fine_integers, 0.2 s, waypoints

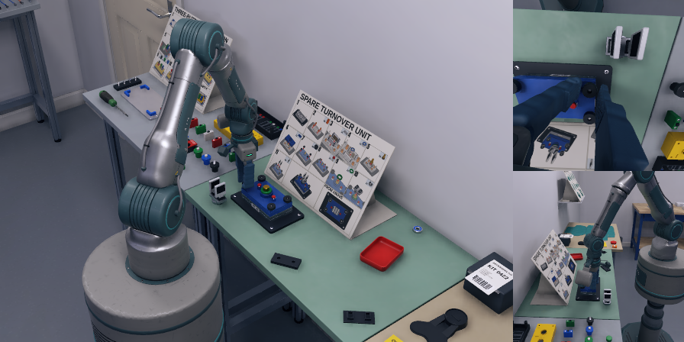R 498 154 936, -1 -1 -100, 45 89 -1, 29. Base. Camera -745 -1081 2218, 59 56 -58, 68 -74 -2
49778,15352,93591,-7187,-30488,184,2889,0,0,0

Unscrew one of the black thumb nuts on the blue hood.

50259,14696,93664,-14754,-27731,123,2889,-5,-12,-1
